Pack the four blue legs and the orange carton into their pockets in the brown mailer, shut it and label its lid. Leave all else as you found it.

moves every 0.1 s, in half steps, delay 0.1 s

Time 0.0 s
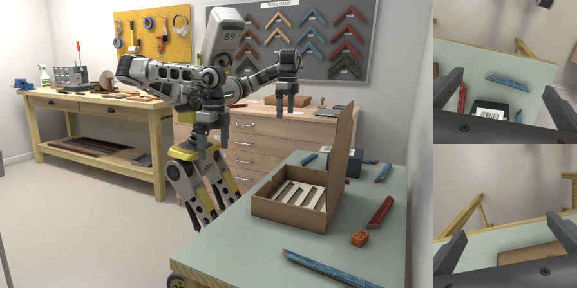C517 R498576462500600500553500585110e433518494 L566564538500600500553500585110e586519607

hold
R500496500 L500496500
R500484500e500484500 L500484500e500484500
R500468500e500466500 L500468500e500466500
R500456500e500456500 L500456500e500456500
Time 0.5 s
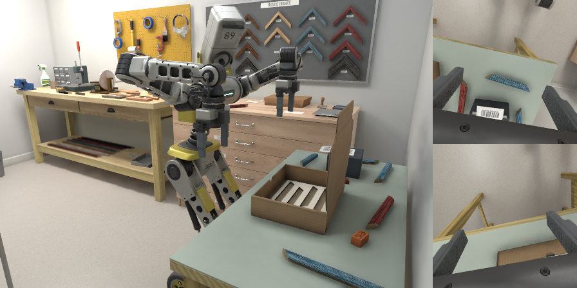C517 R498572462500600500553500585110e433514494 L566560538500600500553500585110e586516607

R500448500e500454500 L500448500e498454499
R500450500e500454500 L500450500e498454499
R500454500e500456500 L500452500e498456499
R500460500e500458500 L500460500e500458500
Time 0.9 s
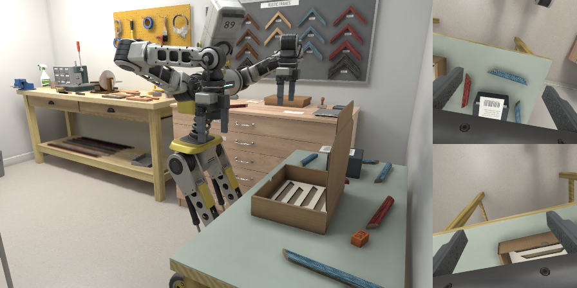C517 R498561462500600500553500585110e433504494 L566549538500600500553500585110e586506607

R500460500e500458500 L500460500e500458500
R500460500e500458500 L500460500e500458500
R500462500e500460500 L500462500e502460501
R500472500e499466497 L500474500e504466502
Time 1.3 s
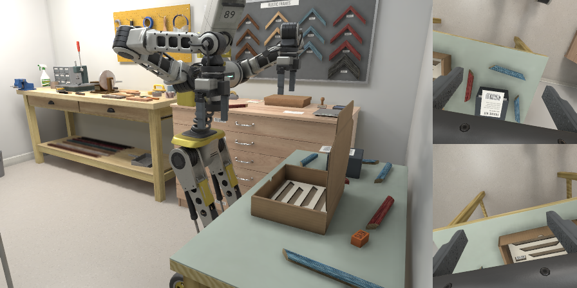C517 R498552462500600500553500585110e433495494 L566540538500600500553500585110e586496607

Re499482497 L500488500
hold
hold
hold
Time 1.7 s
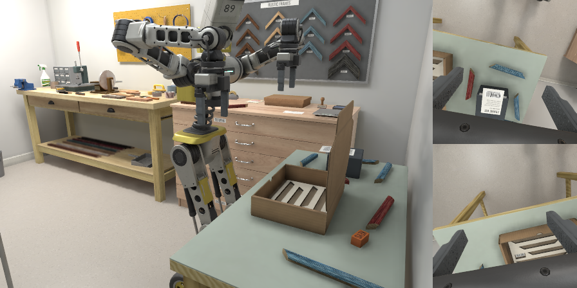C517 R498551462500600500553500585110e433493494 L566539538500600500553500585110e586494607

hold
hold
B500500496
B500500488
B500500479
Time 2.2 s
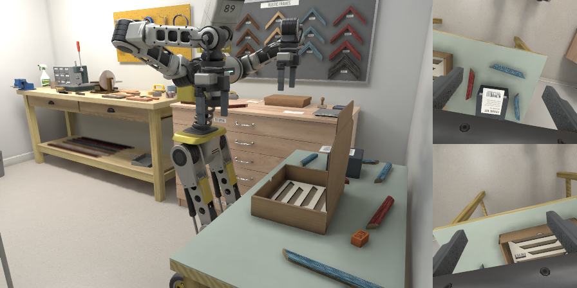C517 R497551462500600500554500584110e433492494 L566538538500600500553500585110e586494606

R498500499 B500500470
B499500461
R497500501 L498500499 B499500453
B499500447
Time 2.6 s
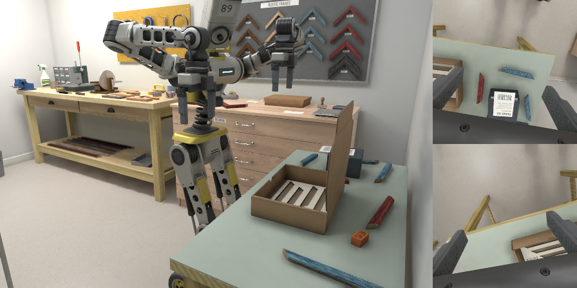C517 R484551462500600500561500579110e423492500 L560538532500600500561500579110e586494598

R498500499 B500500440
B500500434
B499500429
B499500426
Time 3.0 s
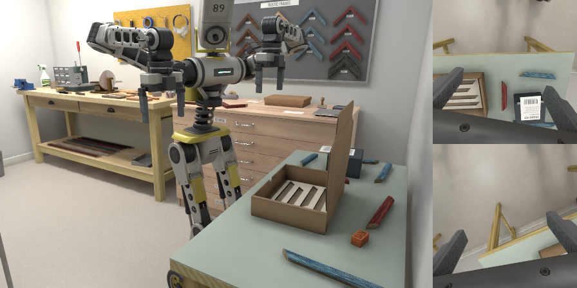C517 R454551466500600500576500565110e400493519 L543538518500600500576500565110e581494575

R498498502 L498500500 B499500423
B499500421
B499500420
B499500420
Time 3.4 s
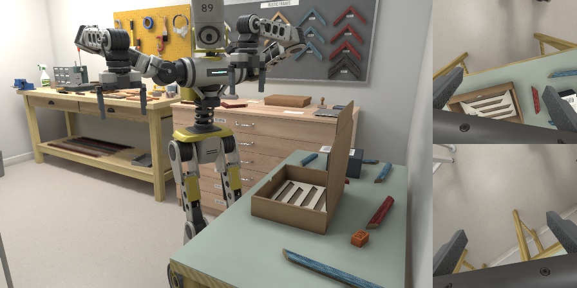C517 R422551479500600500589500545110e382493543 L520539508500600500589500545110e571494554

B499500421
B499500423
B499500427
B499500432
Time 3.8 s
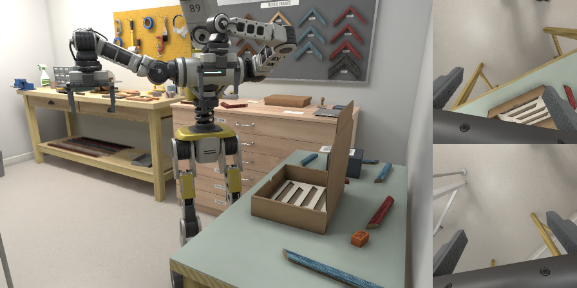C517 R393551499500600500598500522110e370493571 L496539504500600500597500522110e557494536

B499500437
R502500499 B500500443
B500500450
L502500499 B499500457
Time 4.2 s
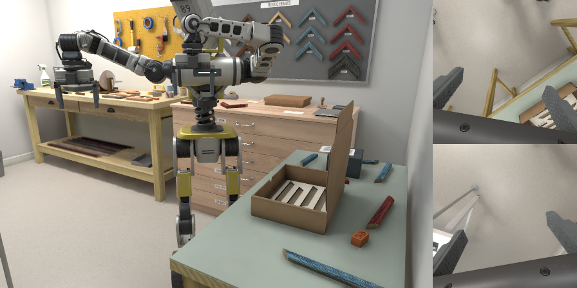C517 R375551519500600500600500503110e366493592 L477538505500600500600500504110e544494525

B499500465
B500500474
R500500497 L502500499 B500500483
R502500496 L503500498 B500500492
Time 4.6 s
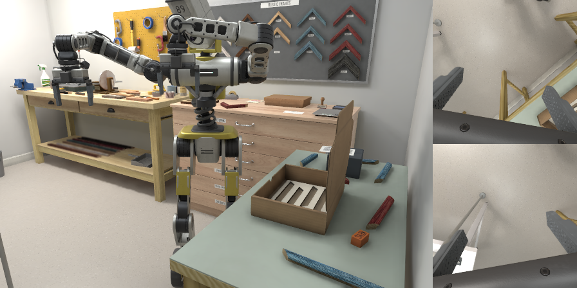C517 R367551530500600500600500494110e365493603 L467538507500600500600500494110e537494521

B503500498
B511500500
B521500499
B532500499
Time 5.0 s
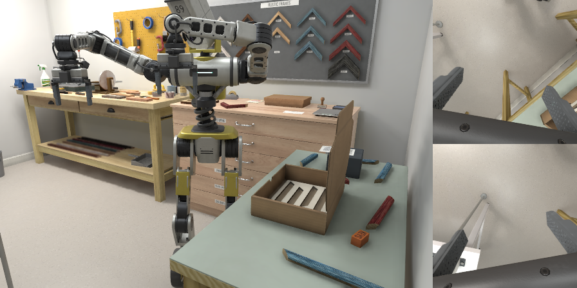C517 R367551530500600500600500493110e365493601 L467538505500600500600500493110e537494519

B541500498
B548500498
B554500497
B560500497
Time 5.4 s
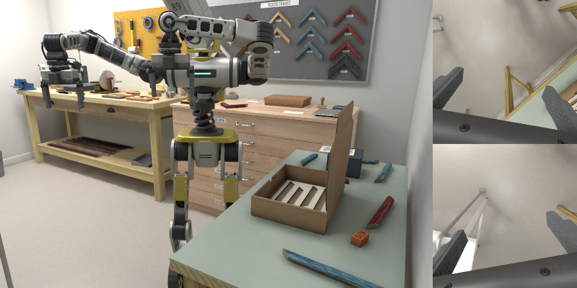C517 R365551513500600500600500492110e364493585 L465538488500600500600500492110e535494502

B564500497
B566500498
B566500497
B566500497
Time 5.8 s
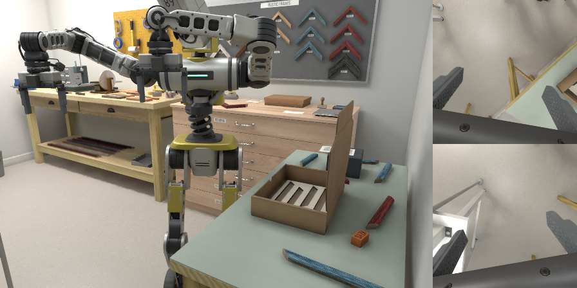C517 R362551482500600500600500491110e361492551 L462538456500600500600500492110e531494466

B563500497
B559500498
B554500498
B548500498
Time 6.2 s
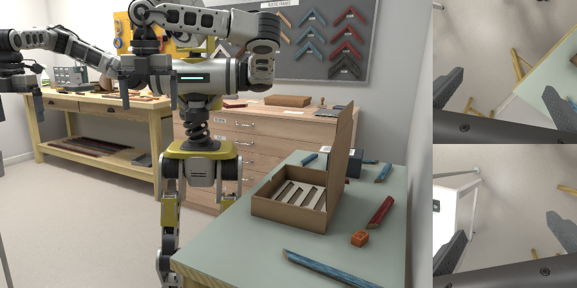C517 R359551456500600500600500490110e358492526 L458538429500600500600500491110e528494439

B540500498
B531500498
B522500499
B512500500
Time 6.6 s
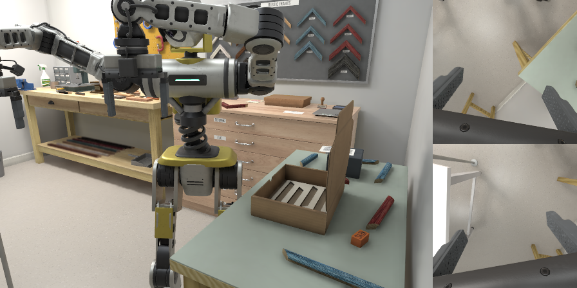C517 R357551441500600500599500490110e357492514 L456539414500600500600500490110e526494427

B503500502
B500500507
B500500516
B500500526
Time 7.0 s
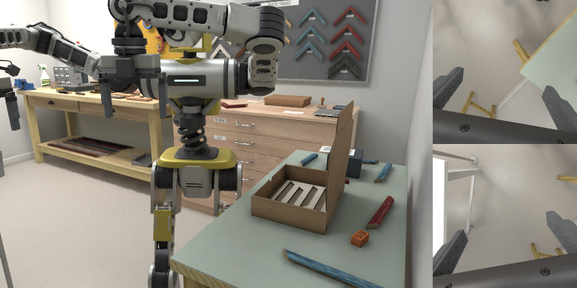C517 R357551438500600500600500491110e357492510 L457538411500600500600500491110e527494424

R502500496 B501500535
B502500543
L502500499 B502500550
B501500557
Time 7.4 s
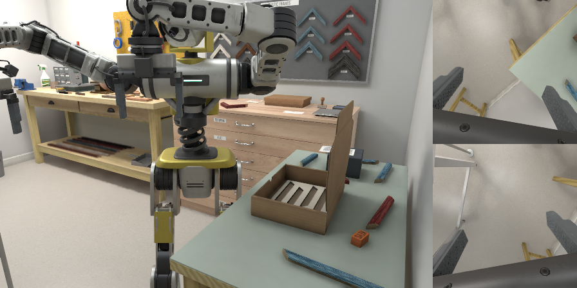C517 R366551425500600500600500501110e358492497 L467538409500600500600500501110e535494429

R502500499 L503500501 B501500563
B501500568
B501500573
B502500576
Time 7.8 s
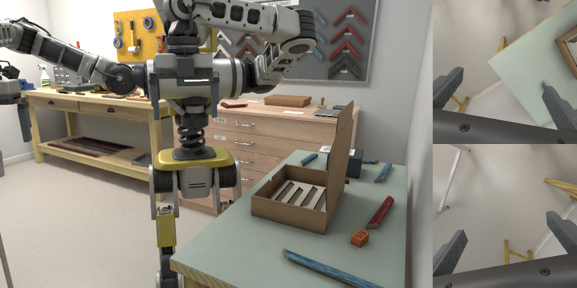C517 R384551404500600500598500520110e362492473 L486538408500600500598500520110e550494440

R500500500 B502500578
B502500579
B501500580
B501500579
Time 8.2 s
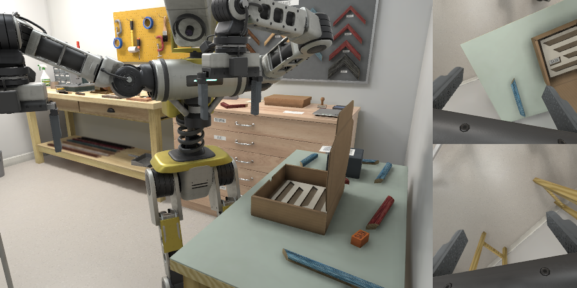C517 R416551381500600500589500546110e379492438 L514538412500600500589500546110e567494464

B501500577
B502500574
B502500570
B501500565
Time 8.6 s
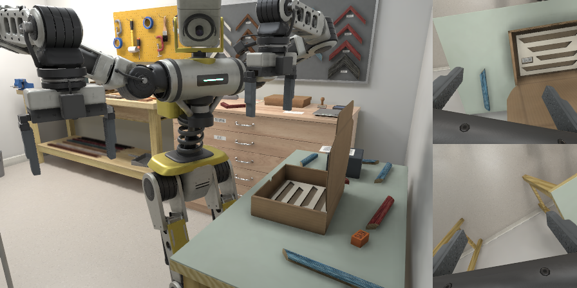C517 R447551369500600500576500565110e397492416 L535538422500600500576500565110e575494484

B501500559
B501500553
B501500545
R498500499 B501500537
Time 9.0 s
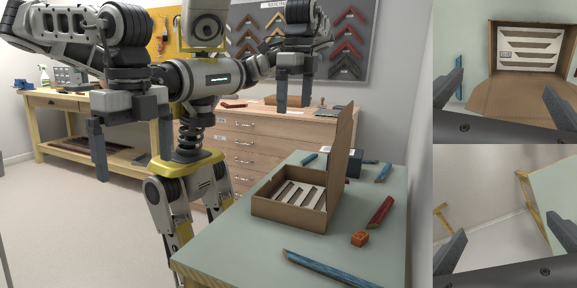C517 R473551365500600500563500577110e414492403 L550538433500600500563500578110e578494500

L498500499 B501500529
B500500520
B500500511
R497500501 L498500499
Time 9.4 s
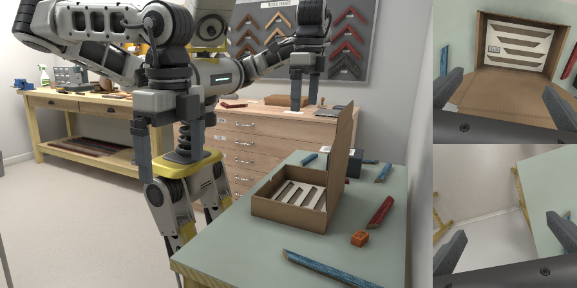C517 R484551364500600500557500582110e421492399 L555538438500600500557500582110e578494506

hold
hold
hold
E501501
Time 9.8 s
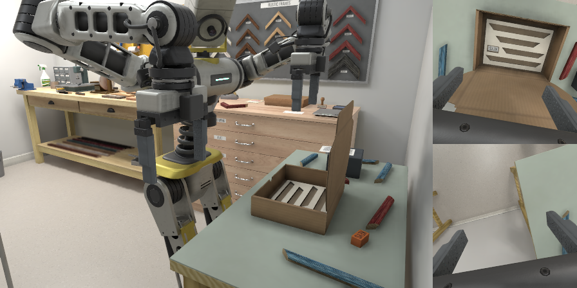C517 R484551364500600500557500582110e421492399 L555538438500600500557500582110e578494506

E517506
E545517
E578529
E600537
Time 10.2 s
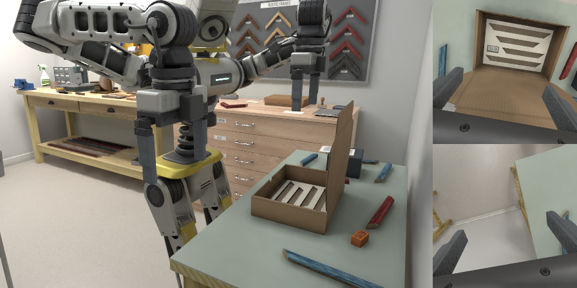C517 R484551364500600500557500582110e421492399 L555538438500600500557500582110e578494506

E603538
E585531
E553519
hold
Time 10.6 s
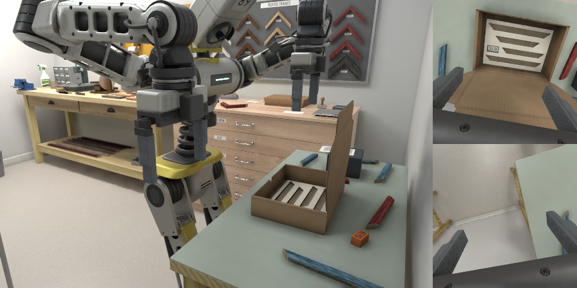C517 R484551364500600500557500582110e421493399 L555538438500600500557500582110e578494506

hold
hold
hold
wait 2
L506502513500502500500
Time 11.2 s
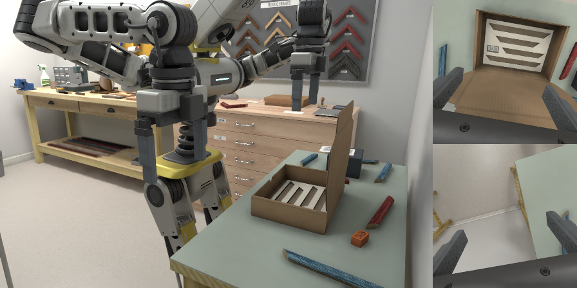C517 R484551364500600500557500582110e421492399 L555538438500600500557500582110e578494506

L516504527499504498500
L530508547496506498500
L540510565496510498500
L548512581496512498500
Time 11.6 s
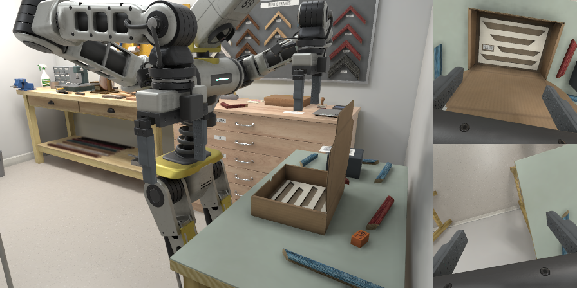C517 R484551364500600500557500582110e421493399 L560540446501600498560501580110e585496516

L552512590495512496500e540512601
L555514594497512495500e532512607
L555514594497514495500
L556514592497514495500
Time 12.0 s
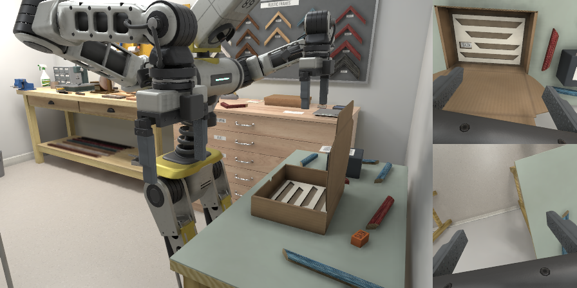C517 R484551365500600500557500582110e421493399 L572543466504600494567502574110e593499540

L557514594497514495500
L557514594497512495500
L556512592497512495500
L556512592497514495500e477530608
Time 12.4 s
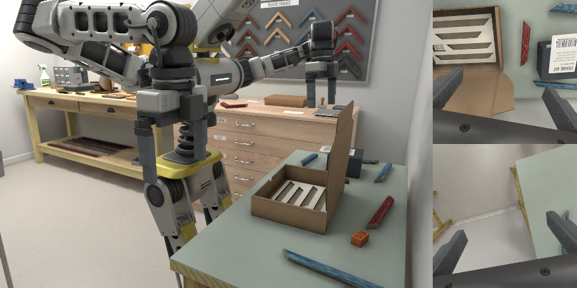C517 R484551364500600500557500582110e421493399 L584546486507599490575502567110e593507564

L555514591497512495500e468530602
L548512581497510495500e465528587
L539510568498510497500
L527506547499508496500
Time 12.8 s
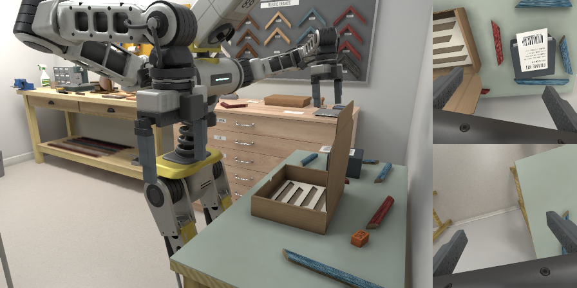C517 R484551365500600500557500582110e421493399 L596548505509599486580501559110e586514584

L516504527
L508502512
L502500503500500500500
L500500500
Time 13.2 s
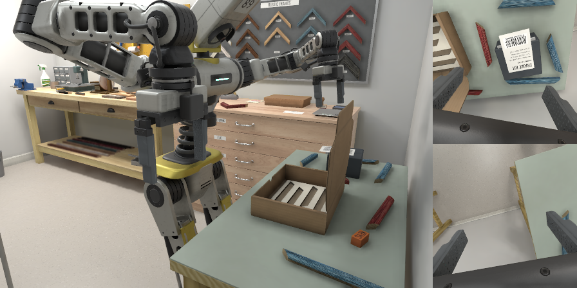C517 R484551364500600500557500582110e421493399 L599549511510598485582500557110e584515588

hold
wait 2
R497502499502500499500
R496504501502502496500
R494508502502502496500e487520499
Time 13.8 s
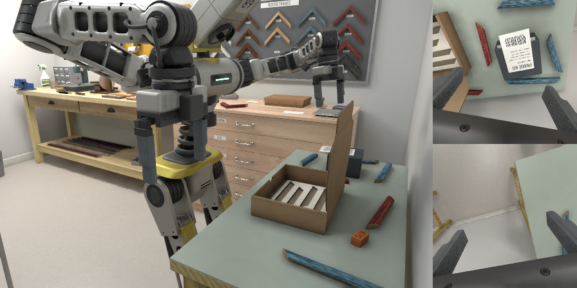C517 R484551364501600501557499582110e420493399 L599549511510598485582500557110e584515588

R494510502504502495500e485530496
R496514501504502492500e484534494
R499516503504502492500e484536494
R503518508506500491500e485542493
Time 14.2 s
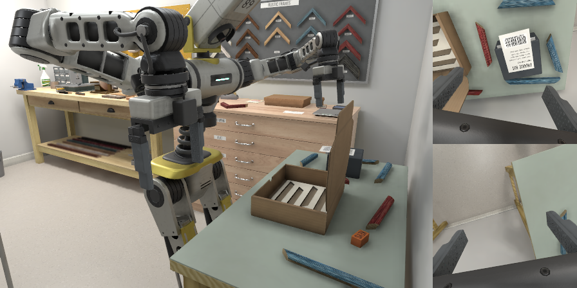C517 R482553365505600503558495581110e417498399 L599549511510598485582500557110e584515587

R508520509506498491500e489548491
R514520510506496491500e496548488
R522520511508494490500e500554486
R530518516508492490500e509552482
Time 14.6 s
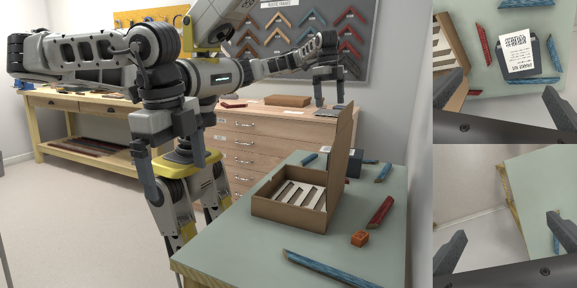C517 R485558367513599508556486582110e415512396 L599549511510598485582500557110e584515588

R539516517506488491500e517548479
R545512520502486492500e523548474
R551506521500484493500e530544477
R556500522500482493500e538536474
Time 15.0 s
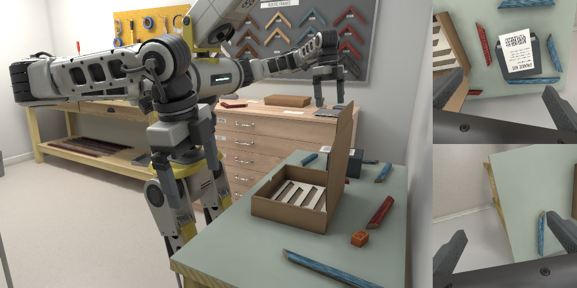C517 R494561371518597513547480586110e420522391 L599549511510598485582500557110e584515587

R557496524498480494500e543528475
R558490521494480495500e546518475 Le497494499
R555486520491480497500e546510475
R554480521489480498500e549502476
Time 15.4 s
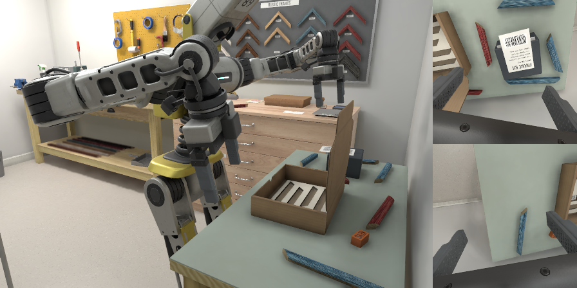C517 R506560376520597513532481593110e430527386 L599549511510598485582500557110e584514588

R548478520488482501500e545494481 Le498500501
R542476519488484501500e542490483
R537474516487486499500e538486488 Le502504496
R531476513487488499500e533484492
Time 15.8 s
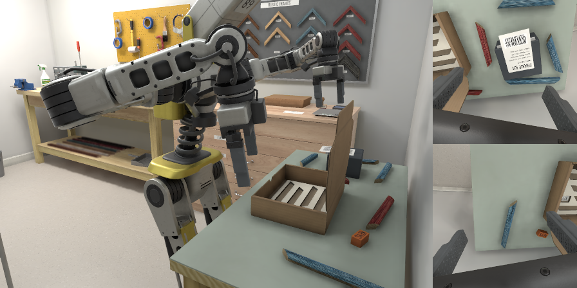C517 R517555380519598507519489598110e440524382 L599549511510598485582500557110e584515588

R527478511488490501500e527486494
R521482510491492501500e525486495
R516486506493494500500e515488497
R509490503493496500500e509488499
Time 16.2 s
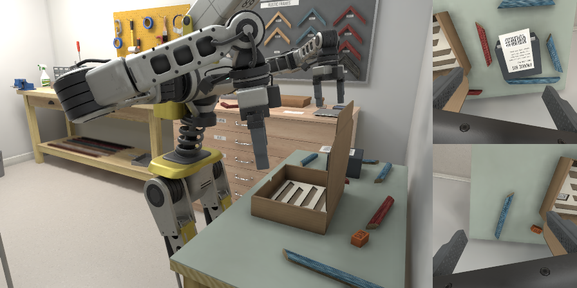C517 R522551382518598501513497599110e444522381 L599549511510598485582500557110e584515588

R504494502e504494499
R501498502500498500500
hold
hold
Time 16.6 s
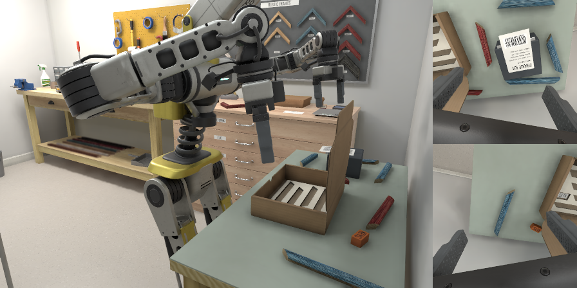C517 R523549383518598498511500599110e446520381 L599549511510598485582500557110e584515588

R509510496501504502460 L498510504499490503460
R519524492502508503460 L494522512499476506460
R533542487503514505460 L490538521500458507460
R545556481502520506467 L486550529500442510473
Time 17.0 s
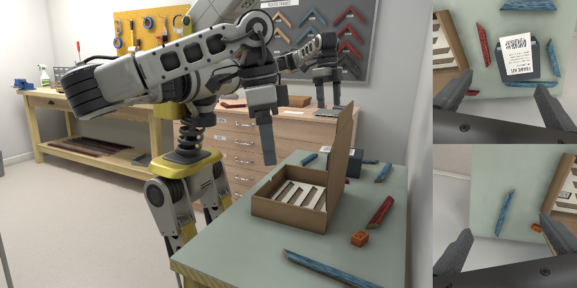C517 R526553381516599499515499599070e450522380 L598553512509599486574502567061e582517590

R557568478503524508500 L483556531499434513500
R563576476504528509500 L482562534499430513500
R564580473504530509500 L481564535501428512500
R564580473503530508500 L481562535502426511500
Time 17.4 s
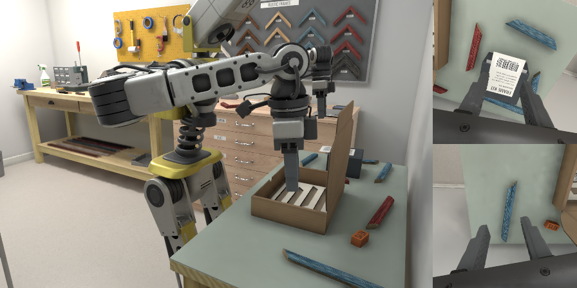C517 R539568376509600499534498594044e465526379 L594566520507599490531507595044e577521596

R567580474503528508500 L482562534502426511500
R564582473501528509500e585522517 L484564533502428511500
R555580477500524507500 L485566535503428508500
R544572482499520506500 L488566532505426507500
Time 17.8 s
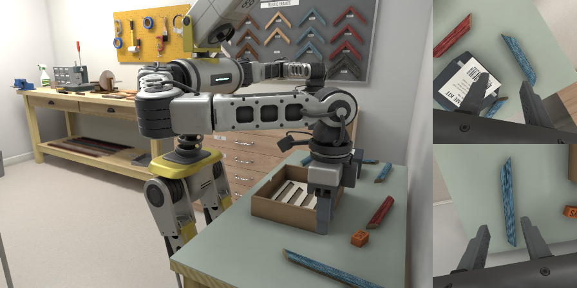C517 R553586371502600500553499585044e482532383 L590580527503600495476506597044e572524601

R525558490499512503500 L494566526505428507500
R511540495 L500564522503434505500
R503520498499502498500 L503552515502450503500
L507536510504466502500
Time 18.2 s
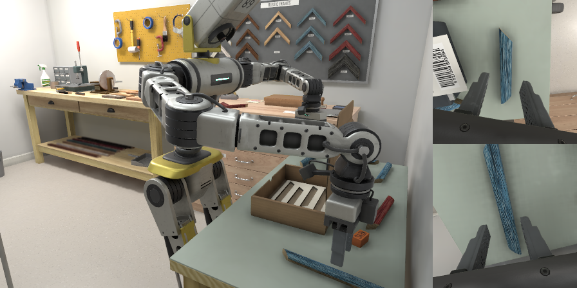C517 R557598369500600500559500581044e488536385 L589594533500600499431501572044e571526602

R502500499500500500500 L505518504503482501500
L501506502
hold
hold
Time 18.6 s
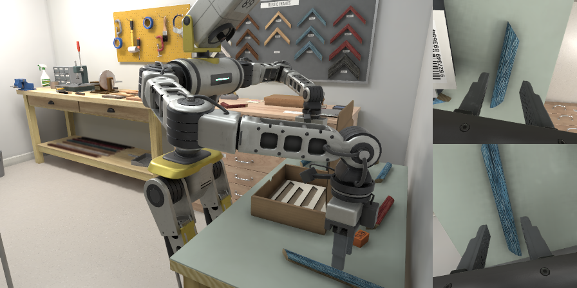C517 R558598369500600500560500580044e488536385 L590598534500600500423500564044e572526601

R491510508
R485522513
R483532514
R489534512
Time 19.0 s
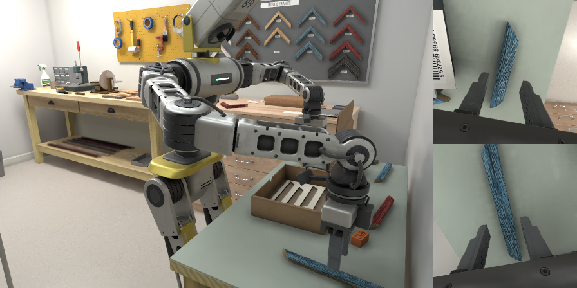C517 R555601370500600500560500580044e485538385 L590598534500600500423500564044e572526601

R493532507
R497526502
R500516500
hold
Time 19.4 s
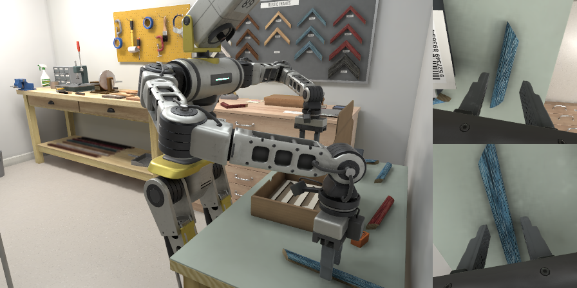C517 R554607372500600500560500580044e484540385 L590598534500600500423500564044e572526601

R500500500
R499500498500500500489
hold
R500500500
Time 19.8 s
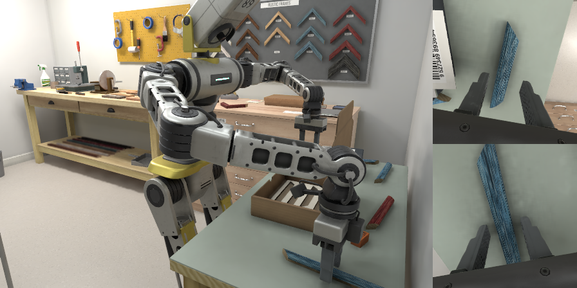C517 R554608372500600500559500580033e484541385 L590598534500600500423500564044e572526601

hold
R500500500500500500467
R500500500
hold
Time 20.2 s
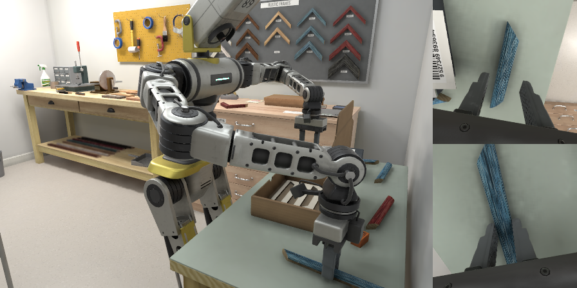C517 R554608372500600500559500580021e484541385 L590598534500600500423500564044e572526601

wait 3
R498484501
R495468503499498498500
R480456514499490498500e468474485
R461452524499480498500
